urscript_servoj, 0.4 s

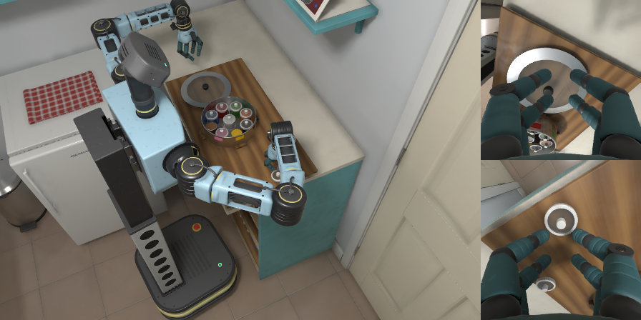R joints 87 57 -100 119 -98 74 100, 420 -174 76, 6 9 -99, -81 59 0, 25, tips 19 -21 131, 19 21 131, -19 21 131, -19 -21 131. L joints 95 91 -93 100 -84 88 27, 409 467 150, 4 -11 -99, 95 30 0, 21, tips 18 18 131, 19 -19 131, -19 -18 131, -19 18 131. Torso joints 753. Base. Camera -129 -873 1337, 28 51 -81, 85 -53 -4
servoj([1.5268, 0.9877, -1.7373, 2.0787, -1.7112, 1.2937, 1.7370]) # right
rq_move(197) # right
set_thumb([0.019, -0.021, 0.131]) # right
set_index([0.019, 0.021, 0.131]) # right
set_middle([-0.019, 0.021, 0.131]) # right
set_ring([-0.019, -0.021, 0.131]) # right
servoj([1.6559, 1.5885, -1.6268, 1.7510, -1.4702, 1.5435, 0.4679]) # left
rq_move(207) # left
set_thumb([0.018, 0.018, 0.131]) # left
set_index([0.019, -0.019, 0.131]) # left
set_middle([-0.019, -0.018, 0.131]) # left
set_ring([-0.019, 0.018, 0.131]) # left
set_torso([0.753])
set_base([0.000, 0.000, 0.0000])

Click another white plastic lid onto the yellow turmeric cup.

servoj([1.4647, 0.9676, -1.7689, 2.0494, -1.7821, 1.2337, 1.7452]) # right
rq_move(206) # left
set_index([0.019, -0.018, 0.131]) # left
set_middle([-0.019, -0.017, 0.131]) # left
set_ring([-0.019, 0.019, 0.131]) # left
set_base([0.000, 0.000, 0.0002])
